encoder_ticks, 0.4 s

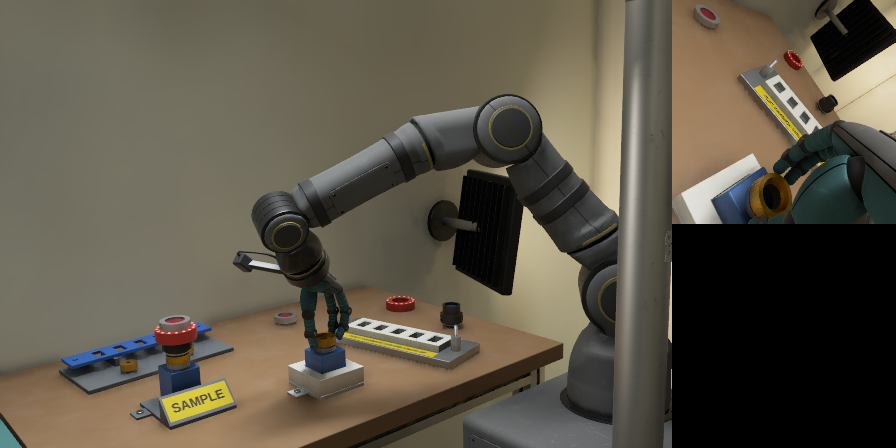R joints -37 29 22 88 -37 91 138, 370 265 76, 0 1 -100, 31 -95 -1, 40, tips 12 13 104, 18 65 106, 4 65 105. Torso joints 472. Base. Camera -455 858 428, 78 -59 -18, -61 -79 -4
1626,2380,2293,3051,1622,3087,3622,40,12,13,104,18,65,106,4,65,105,472,0,0,2048

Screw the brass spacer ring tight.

1715,2148,2343,3362,1486,2665,3184,39,12,14,104,18,65,106,4,65,105,472,0,0,2048
